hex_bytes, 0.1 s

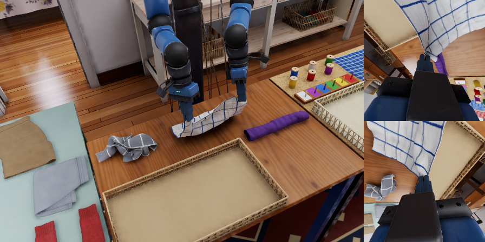R -26 680 717, 11 96 -24, 81 -23 -54, 2. L 170 680 803, 12 95 -28, 24 25 94, 2. Base. Camera 872, -5 70 72, 100 7 0

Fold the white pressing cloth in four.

7EB81E77480F802800FFF7EA7E27747E2813800FFF800800800
